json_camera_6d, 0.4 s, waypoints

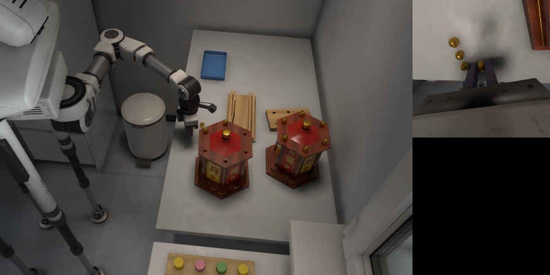R -64 -24 1395, -3 64 77, 19 76 -62, 17. Base. Camera 1102, 3 -63 -78
{"arm": {"position": [-0.064, -0.024, 1.395], "rotation": [0.982, -0.126, 0.139, 0.185, 0.762, -0.621], "gripper": 0.017}, "base": [0.000, 0.000, 0.000]}

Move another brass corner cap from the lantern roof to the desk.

{"arm": {"position": [-0.065, -0.014, 1.407], "rotation": [0.982, -0.128, 0.138, 0.187, 0.762, -0.620], "gripper": 0.030}, "base": [0.000, 0.000, 0.000]}
